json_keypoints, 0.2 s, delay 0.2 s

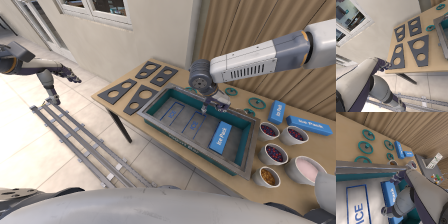R 464 -180 136, -12 -3 -99, 29 -96 -1, 69, tips 15 4 124, 24 89 125, 7 89 125, -10 40 66, -21 39 59. L 415 384 271, 0 0 -100, -100 0 0, 96, tips 15 12 123, 21 -106 124, 4 -106 125, -13 -107 122, -28 -104 102. Base. Camera 125 5 535, 62 4 -78, 6 -100 0
{"right": {"points": [478.6, -176.1, 255.4, 451.5, -137.0, 136.5, 477.4, -222.4, 136.0], "thumb": [14.5, 4.5, 124.4], "index": [24.0, 88.7, 125.2], "middle": [6.8, 88.7, 125.2], "ring": [-9.7, 40.3, 66.0], "little": [-21.5, 38.8, 59.2]}, "left": {"points": [415.3, 384.2, 390.6, 357.4, 384.0, 270.6, 473.4, 383.9, 270.7], "thumb": [15.0, 12.0, 123.1], "index": [21.1, -105.7, 124.2], "middle": [4.0, -106.2, 125.3], "ring": [-12.6, -106.9, 121.5], "little": [-28.2, -104.4, 102.2]}, "base": [0.0, 0.0, 0.000]}

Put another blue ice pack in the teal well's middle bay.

{"right": {"points": [481.5, -281.5, 254.0, 449.9, -247.5, 134.6, 491.1, -326.8, 134.6], "thumb": [14.7, 5.0, 124.4], "index": [23.9, 88.8, 125.2], "middle": [6.8, 88.0, 125.3], "ring": [-9.8, 40.3, 66.2], "little": [-21.3, 38.8, 59.3]}, "left": {"points": [415.7, 383.6, 390.6, 357.7, 383.7, 270.6, 473.7, 383.7, 270.6]}, "base": [-0.1, 0.0, -0.001]}
